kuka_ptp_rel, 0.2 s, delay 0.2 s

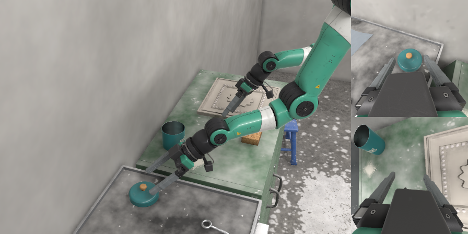R joints -28 -3 89 0 -53 40, 339 -22 73, 48 25 -84, -13 -93 -35, 80. L joints 31 13 67 0 -28 0, 447 466 121, 68 40 -61, 51 -86 0, 80. Torso joints 534. Camera 68 1197 922, 31 -76 -58, -93 -36 -3

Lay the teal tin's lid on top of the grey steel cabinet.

L: PTP_REL {A1 0.02, A2 -3.10, A3 6.36, A4 0.00, A5 -3.25, A6 -0.01}
